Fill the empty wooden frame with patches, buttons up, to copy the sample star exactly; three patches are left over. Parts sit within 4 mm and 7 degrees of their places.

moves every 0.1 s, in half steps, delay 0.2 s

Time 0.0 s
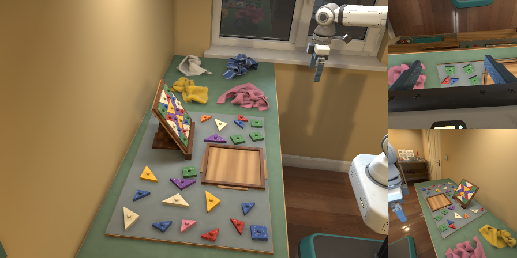C536 R620657565500600500488500401110e688589503

hold
B503500500
B511500500
B522500500
B532500500
B540500500
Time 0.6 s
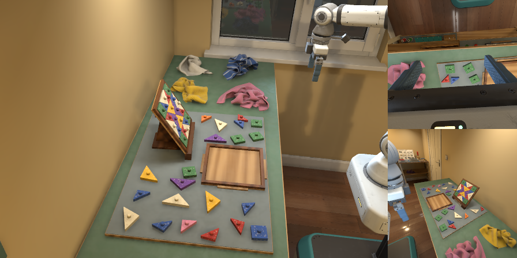C536 R617657565499600500488500401110e686589503

B545500499
B546500499
B545500499
B542500499
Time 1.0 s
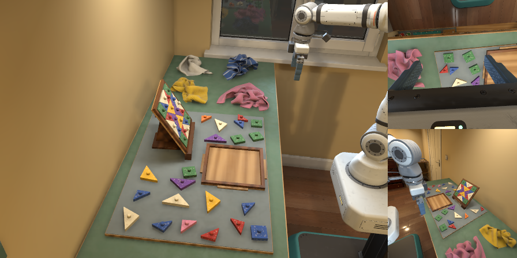C536 R599657568500600500488500401110e670589505

B535500499
B525500499
B515500499
hold
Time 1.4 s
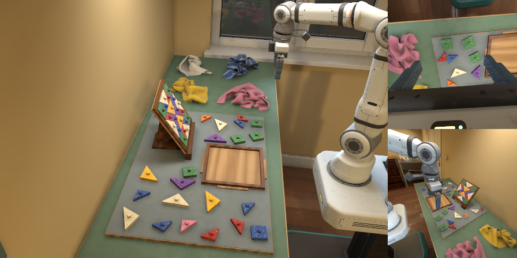C536 R584657570500600500488500401110e652589507

hold
hold
hold
hold
